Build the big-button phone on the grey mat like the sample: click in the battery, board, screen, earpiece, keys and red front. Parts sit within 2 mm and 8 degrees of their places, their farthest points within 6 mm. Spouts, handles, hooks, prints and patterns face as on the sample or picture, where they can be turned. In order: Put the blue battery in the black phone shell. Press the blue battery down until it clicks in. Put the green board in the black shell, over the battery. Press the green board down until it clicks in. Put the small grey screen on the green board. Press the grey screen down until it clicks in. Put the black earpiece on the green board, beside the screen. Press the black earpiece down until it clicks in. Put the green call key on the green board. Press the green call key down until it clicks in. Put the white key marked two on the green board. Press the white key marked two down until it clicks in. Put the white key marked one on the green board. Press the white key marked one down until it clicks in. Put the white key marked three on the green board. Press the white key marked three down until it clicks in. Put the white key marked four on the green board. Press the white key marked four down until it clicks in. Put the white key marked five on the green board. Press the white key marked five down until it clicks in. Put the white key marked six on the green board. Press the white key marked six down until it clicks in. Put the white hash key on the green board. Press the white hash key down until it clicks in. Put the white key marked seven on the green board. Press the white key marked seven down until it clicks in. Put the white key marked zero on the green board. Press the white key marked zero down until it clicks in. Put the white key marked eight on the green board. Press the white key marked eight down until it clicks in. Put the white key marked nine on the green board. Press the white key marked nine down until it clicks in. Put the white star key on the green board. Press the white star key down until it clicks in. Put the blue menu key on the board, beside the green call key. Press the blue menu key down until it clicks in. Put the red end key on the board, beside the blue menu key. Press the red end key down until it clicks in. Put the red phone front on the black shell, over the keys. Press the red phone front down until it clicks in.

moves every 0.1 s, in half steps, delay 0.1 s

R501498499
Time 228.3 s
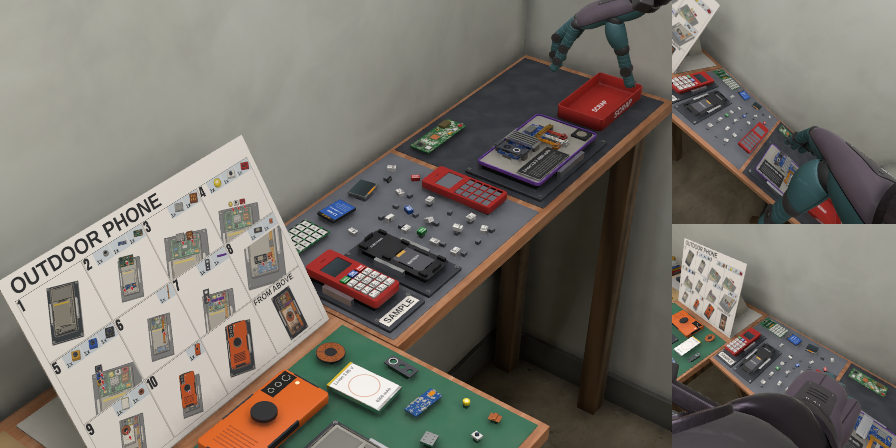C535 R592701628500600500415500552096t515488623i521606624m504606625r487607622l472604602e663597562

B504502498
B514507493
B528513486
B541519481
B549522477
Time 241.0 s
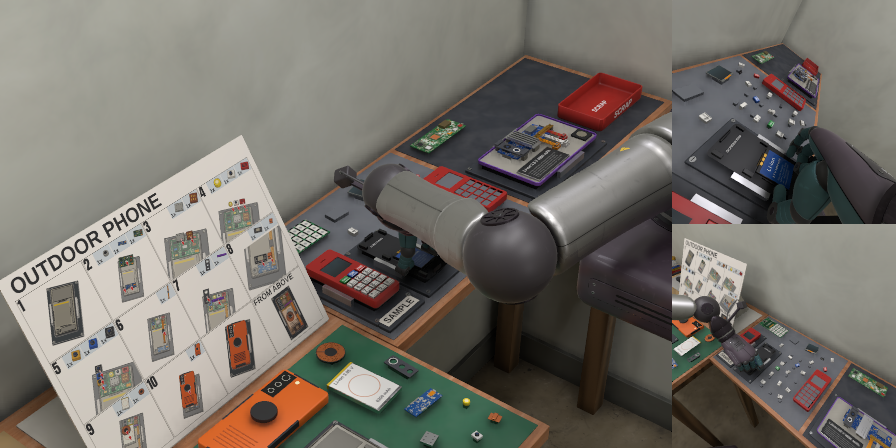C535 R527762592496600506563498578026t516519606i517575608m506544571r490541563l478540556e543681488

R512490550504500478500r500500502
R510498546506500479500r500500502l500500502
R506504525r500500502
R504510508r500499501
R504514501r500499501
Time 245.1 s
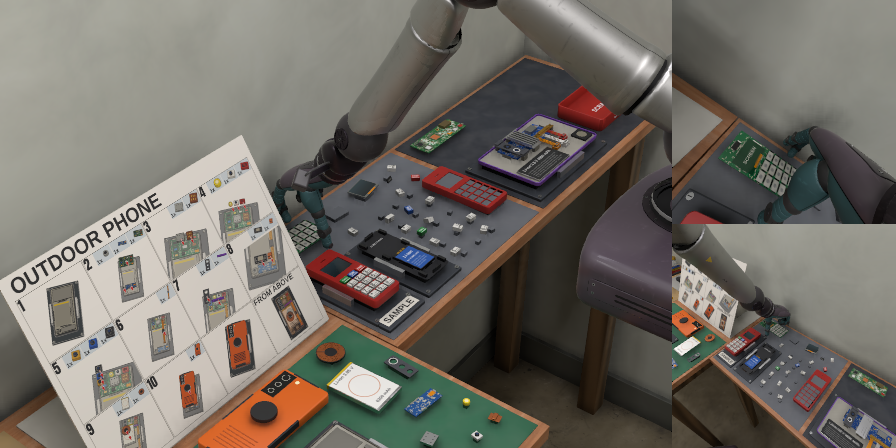C535 R480760612500600500424500565093t516490624i522604625m506594626r490540566l479539560e541634569

hold
hold
R505508504t500511502i500493501m500493500
R502516507t500516502i500488501m500488500
R502522507t500515501m500489500
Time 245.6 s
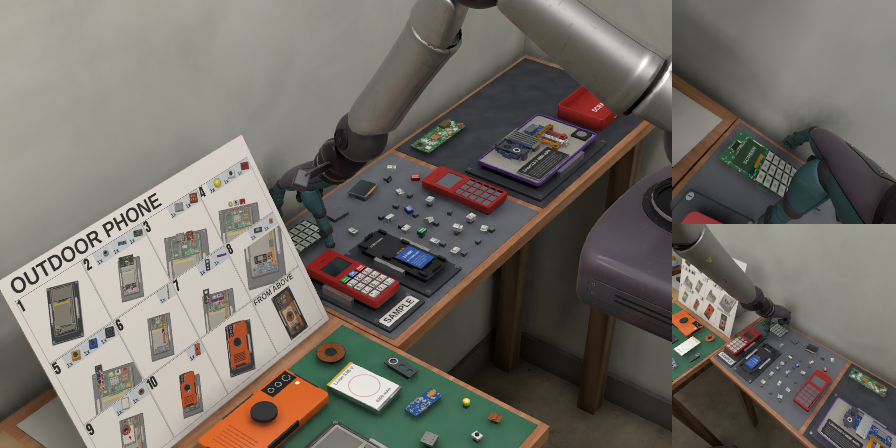C535 R481761612500600500424500565092t515494624i523600626m506602626r490540566l479539560e541635570

R502520504t500510500m500489500
Rt500501500i501494499m500495500
R504504501500502500500t500502500i501498500m500495500
R503500500i500497500m500496500
Rt500500499i500501500m500499500
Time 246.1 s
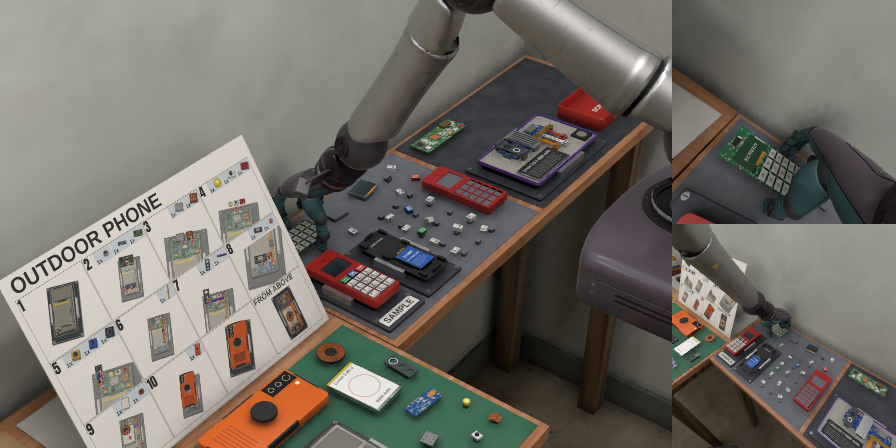C535 R481764613500600500425500566069t515505625i524589626m506590626r490540566l479539560e540637571

Rt500504500i500498500m500497500r500500498l500500499
Rt500509500i500495500m500494500r500500497l501500497
Rt500514500i499492500m500492499r500500497
Rt501513499i499493500m500491499r500500497l501501497
Rt501513498i500493499m500492499r500500497l501500497
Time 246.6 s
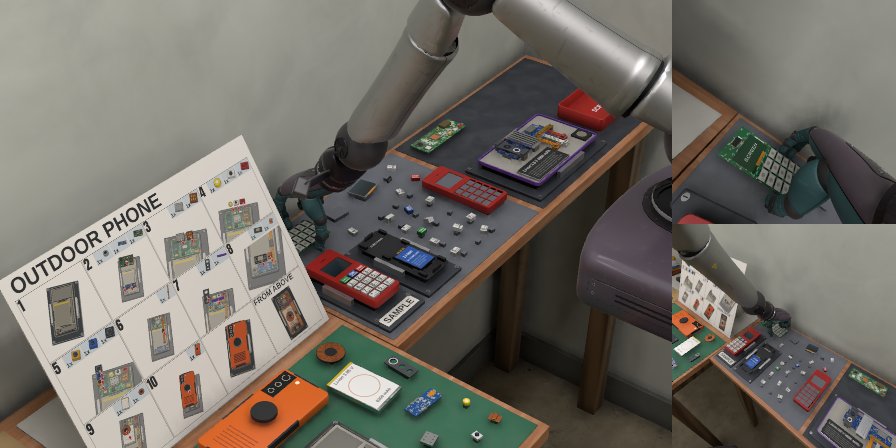C535 R481764613500600500425500566058t515511625i524584626m506585625r490540564l479539557e540637570

Rt501512498i500491499m500492499r500500497
R503492500t500512498i500491499m500491499r500500497l500500498
R503476500t500513498r500500497l500500498
R510456497500506500500l500500498
R529442489500524500500t501514498r500501498l500501498
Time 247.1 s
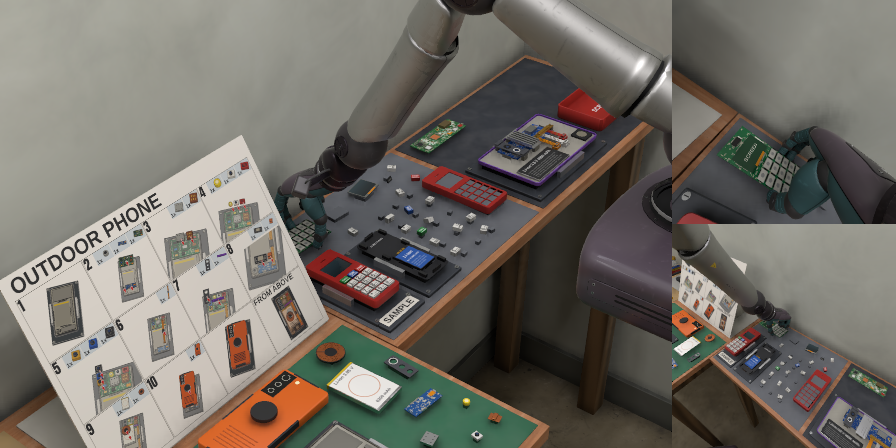C535 R481762613500600500425500566050t515515624i524580625m506580625r491540559l479539553e541634568

R550444478500544500500
R566462470500562500500
R573478468500570500500r499501499l500501499e460564263
R578488467500578500500e470612250
R581488467502582501500e491644266
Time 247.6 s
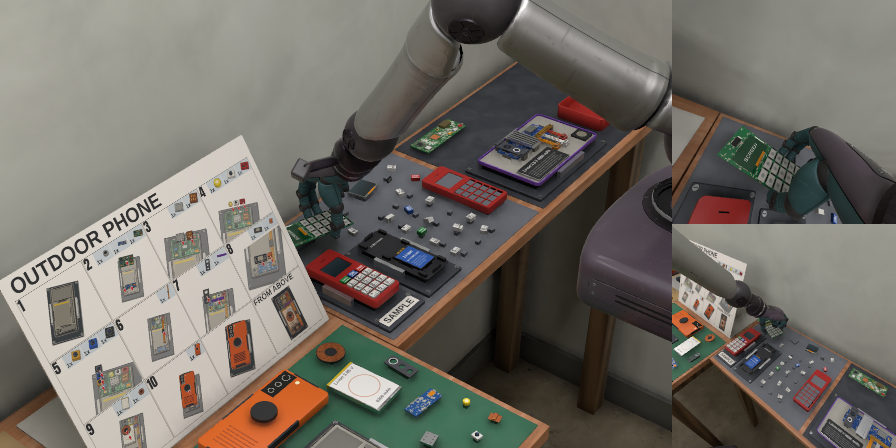C535 R491755608501600499450501587050t515515624i524580625m506580625r490541557l479541552e536634538

R584490463504586501500r500502499l500501500e511654299
R586490463504588501500e524642344
R589492463503588500500e528618388
R591494464501588498500e526594424
R587498466501584498500e519570452
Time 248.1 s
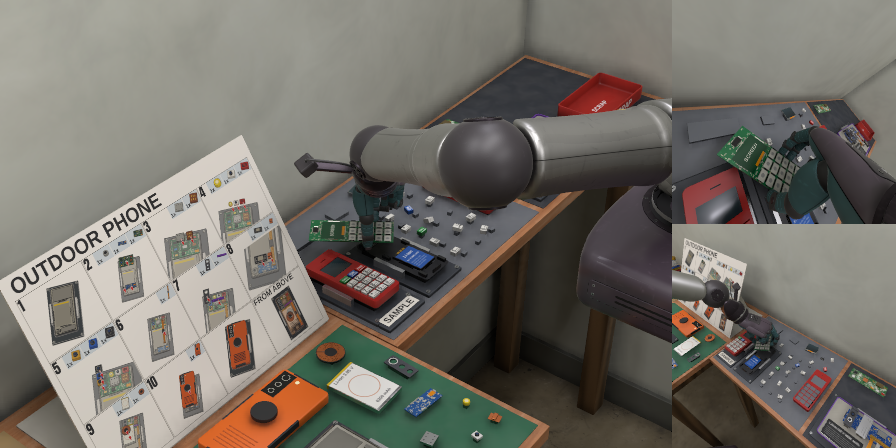C535 R509753600499600499511501599050t515515624i524580625m506580625r490543556l478542551e538662498

R580500468501578498500e513550470
R565508474501560498500e507536485
R546516483500542497500e501530496
R527524491498524499500
R515528497
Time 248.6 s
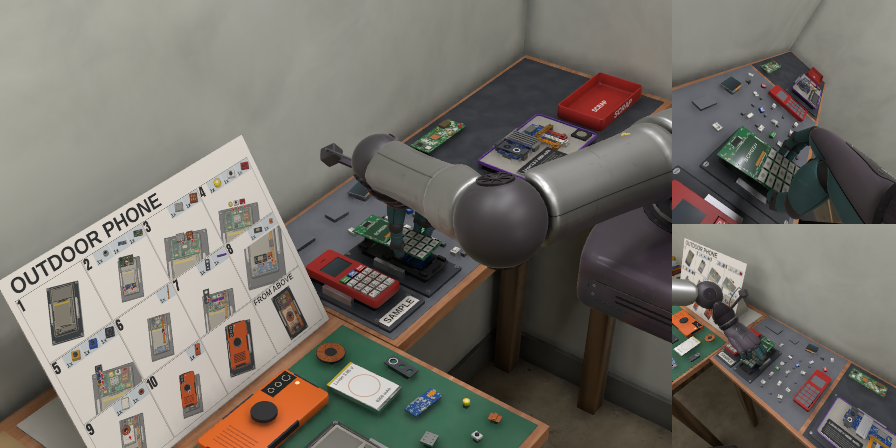C535 R524754593500600500559500581050t515515624i524580625m506580625r490543556l478542551e541673491

R508520499500504500500
R504510501
hold
hold
hold
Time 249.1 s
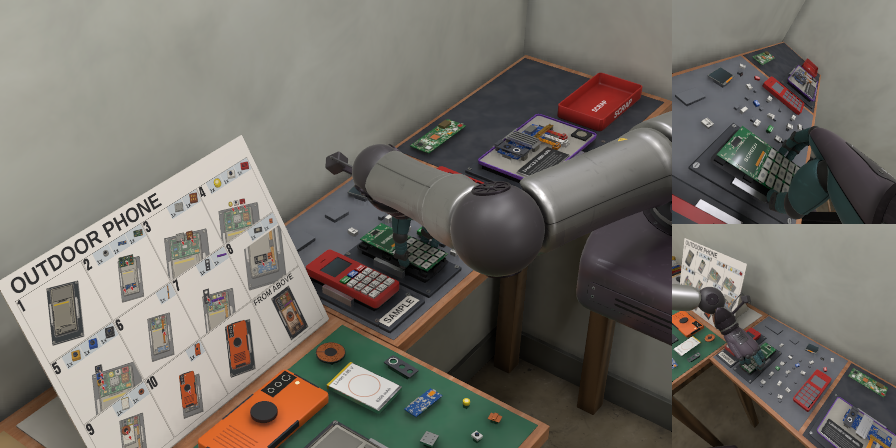C535 R525758593500600500563500578050t515515624i524580625m506580625r490543556l478542551e540675492

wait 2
R501500498
R498502496
R498504496
R500506497
R503504500
hold
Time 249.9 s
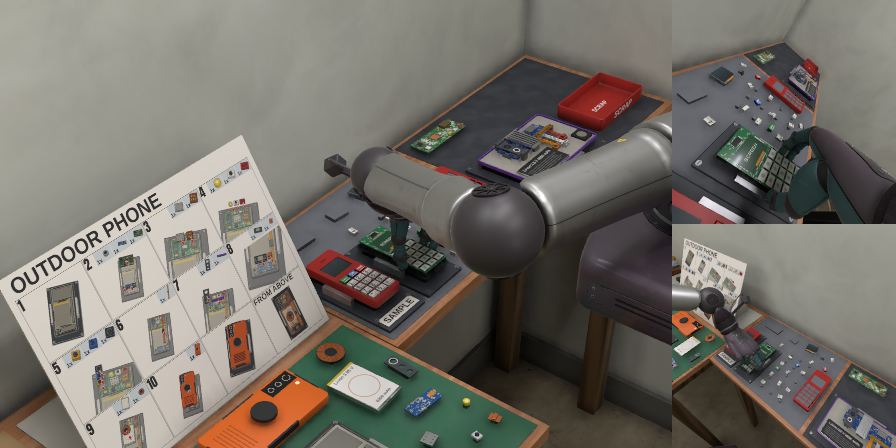C535 R525759592500600500563500578050t515515624i524580625m506580625r490543556l478542551e540676492

hold
hold
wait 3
Rt501507500i500496500m500496500
Rt500499500i500499500m500499500
Rt500498500i500502500m500502500
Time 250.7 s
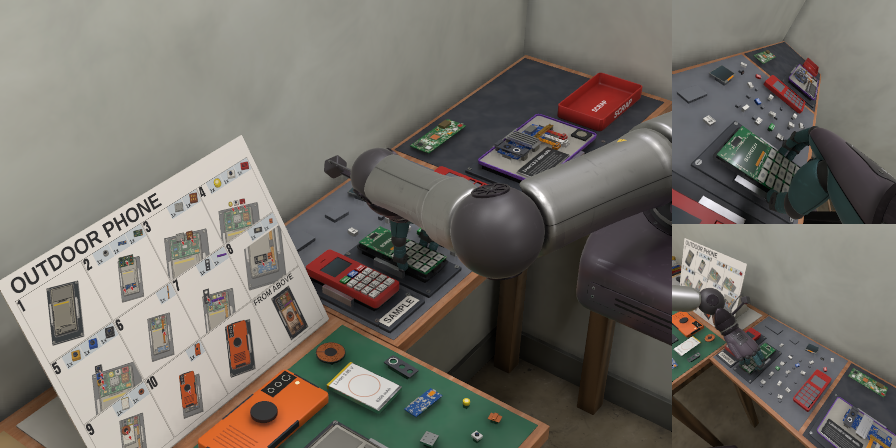C535 R525759592500600500563500578051t515514624i524581625m506580625r490543556l478542551e540676492

Rt500497500i500504500m500504500
hold
Rt500497500i500502500m500502500
Rr500498504l500500503
Rr500499504l501498505
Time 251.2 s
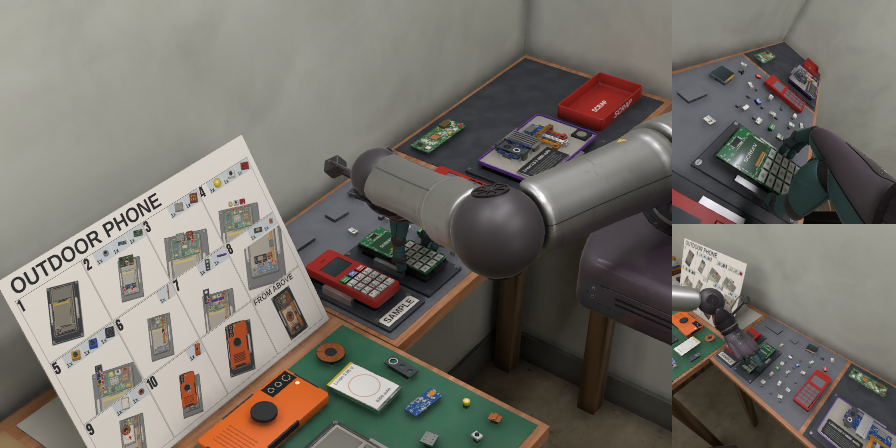C535 R525759592500600500563500578059t515511624i524584625m506584625r490543556l478542551e540676492

R503494500r500498507l501498506
R503486500l500499503
R503480500r500499505l500500502
R503478500r500500502l500500502
R507482523505500496500r500500502
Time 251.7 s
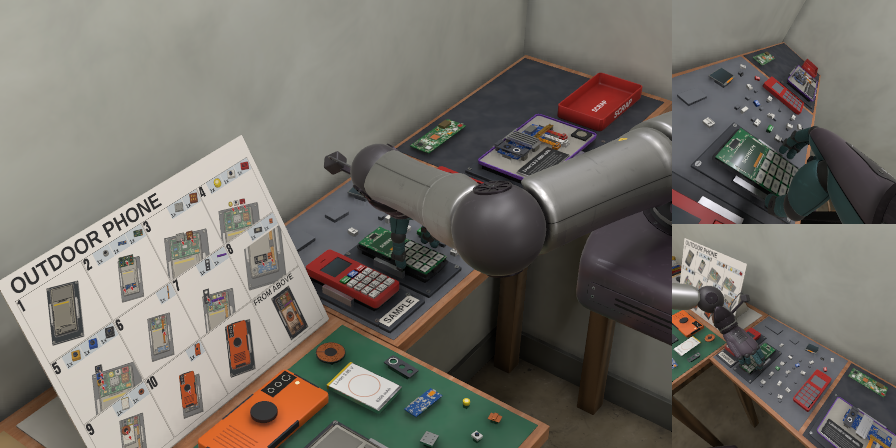C535 R525757592500600500563500578060t515510624i524584625m506584625r490540565l478540557e540675491

R517486563514498488500
R520494579515498487500l500499501
R515500557512500491500
hold
R504500505503500500500
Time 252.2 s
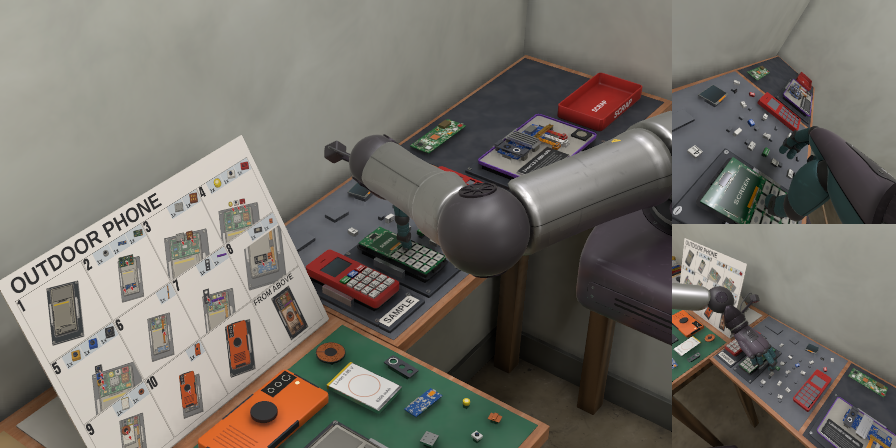C535 R528755604507599508562490578060t515510624i524584625m506584625r490540566l478539559e537679496

Rl501500500
hold
hold
R503500500
Re501506496
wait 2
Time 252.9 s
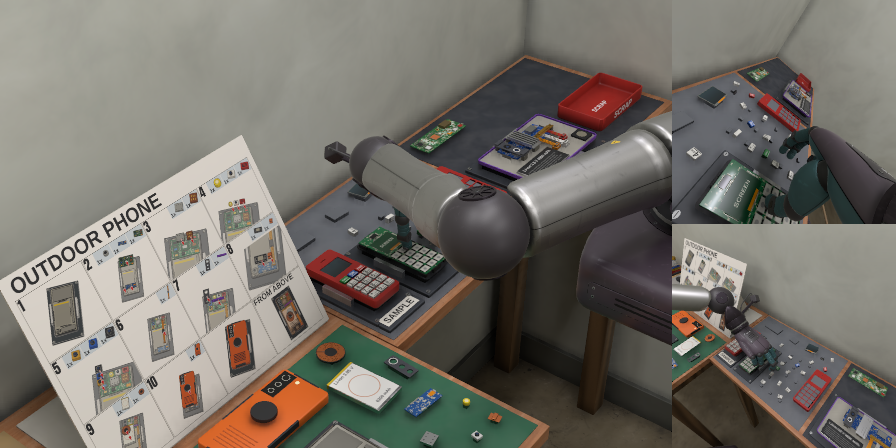C535 R528756604507599509562489578060t515510624i524584625m506584625r490540566l479539559e537680496

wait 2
R503506500
R503514500
R503524500
R503532500
R503532500
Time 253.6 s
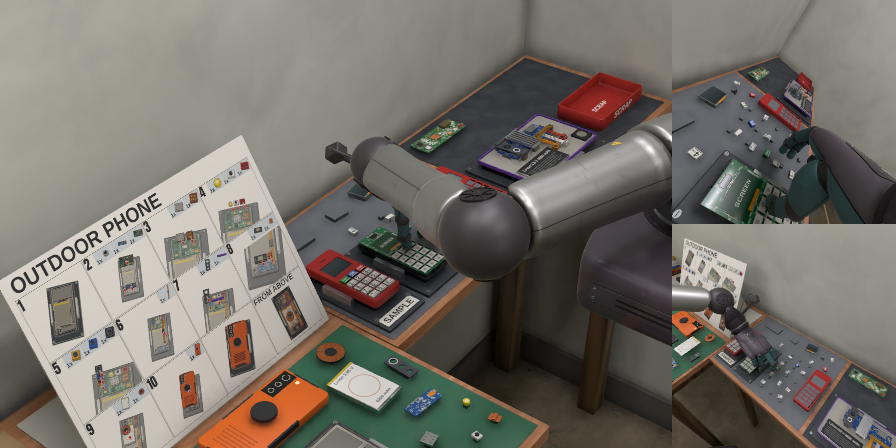C535 R527756604505600508562490578060t514510624i524584625m506584625r490540566l479539559e537680497

hold
hold
Rt502499502
hold
R506526499
